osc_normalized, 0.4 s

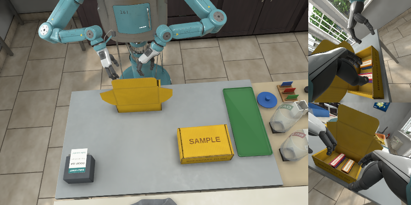R 428 -99 937, 0 38 -93, 100 0 0, 68, tips 15 5 125, 21 88 125, 4 88 125. L 436 58 934, 13 -3 -99, -51 86 -9, 44, tips 15 -17 125, 21 -77 125, 4 -76 126. Base. Camera 1286 115 1950, -54 -2 -84, 4 100 -5

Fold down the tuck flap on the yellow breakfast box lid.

[0.117, 0.281, -0.187, 0.000, 0.000, 0.000, 0.29, 0.001, 0.089, 0.000, 0.000, -0.106, 0.000, 0.000, -0.105, 0.001, 0.282, -0.111, 0.351, -0.796, -0.378, 0.149, -0.41, 0.000, 0.054, 0.000, 0.000, -0.055, 0.000, 0.000, -0.056, 0.000, 0.000, -0.002, 0.000]
